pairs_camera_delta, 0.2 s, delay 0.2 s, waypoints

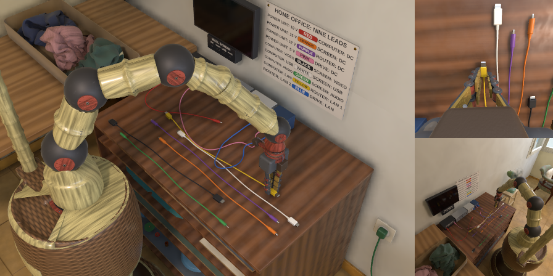R 217 170 1697, 2 71 71, -74 49 -47, 14. Base. Camera 2063, -2 -70 -71

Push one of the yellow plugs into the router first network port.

position x=-10 y=-75 z=-48 rotation rx=-0.3 ry=-4.0 rz=-3.5 grip=-10 | base forward=+0 left=+1 turn_left=+0.0
